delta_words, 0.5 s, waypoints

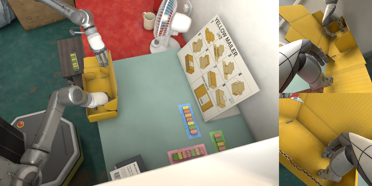R -146 1025 457, -2 100 -1, 93 3 36, 36, tips 14 24 134, 24 71 134, 7 82 134, -11 79 131. L -165 1007 701, 18 95 -24, -47 29 83, 39, tips 14 -23 134, 24 -78 135, 6 -79 135, -12 -79 131. Base. Camera 1823, 3 89 46, 100 -4 0

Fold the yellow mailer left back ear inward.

R left 2 down 14 near 4 tipnear 1 tipleft 2 open 8t500499500i501514502m499501504r500500500 L left 13 down 3 near 81 tipaway 8 cw 1 tipleft 3t500500501i501500501m500500500 B500500500
